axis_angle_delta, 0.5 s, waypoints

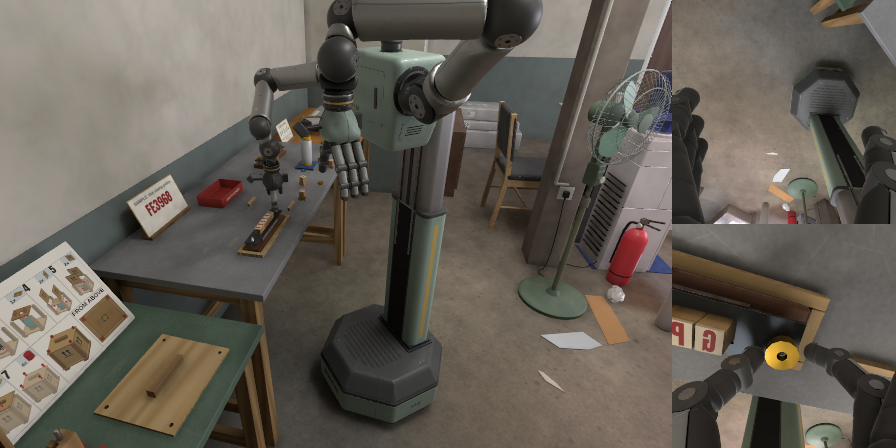R 373 -261 67, 0 0 -100, -33 -94 0, 32, tips 0 -26 145, 23 101 131, 0 24 146, -23 103 129. L 418 361 431, 1 0 -100, 0 -100 0, 126, tips 0 76 145, 23 -74 147, 0 -74 147, -23 -74 147. Base. Camera 766 1040 757, -39 -77 -50, -89 45 0

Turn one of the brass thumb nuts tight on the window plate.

right position: 0.1 0.1 -0.2; rotation: 0.00 0.00 1.00 51.0; gripper: 3.2; thumb: 0.0 0.0 0.0; index: 0.0 0.2 -0.2; middle: 0.0 0.0 0.0; ring: 0.0 0.0 0.0
left position: 0.0 0.0 0.0; rotation: 0.97 -0.23 0.08 0.1
base: 0.0 0.0 0.0
